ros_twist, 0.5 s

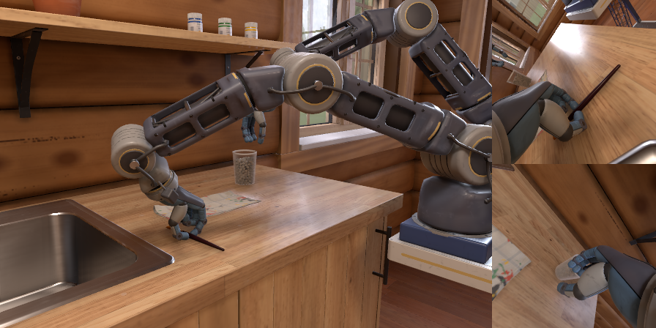R 689 236 153, 0 1 -100, 100 -3 0, 32, tips 12 17 104, 18 62 105, 4 62 106, -10 62 102. L 550 557 -1, 0 0 -100, -6 100 0, 1, tips 15 -26 90, 16 -44 92, 5 -37 56, -8 -34 50. Camera -30 964 292, 70 -68 -20, -70 -72 0

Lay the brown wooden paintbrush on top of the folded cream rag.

right_twist: {linear: {x: 0.000, y: 0.000, z: 0.000}, angular: {x: 0.00, y: 0.00, z: 0.00}}
right_gripper: {position: 0.033}
right_thumb: {thumb_x: 0.000, thumb_y: 0.000, thumb_z: 0.000}
right_index: {index_x: 0.000, index_y: 0.000, index_z: 0.000}
right_middle: {middle_x: 0.000, middle_y: 0.000, middle_z: 0.000}
right_ring: {ring_x: 0.000, ring_y: 0.000, ring_z: 0.000}
left_twist: {linear: {x: 0.014, y: -0.015, z: 0.082}, angular: {x: 0.01, y: 0.00, z: 0.16}}
left_gripper: {position: 0.000}
left_thumb: {thumb_x: 0.000, thumb_y: 0.000, thumb_z: 0.000}
left_index: {index_x: 0.000, index_y: 0.000, index_z: 0.000}
left_middle: {middle_x: 0.000, middle_y: 0.000, middle_z: -0.003}
left_ring: {ring_x: 0.000, ring_y: -0.001, ring_z: -0.002}
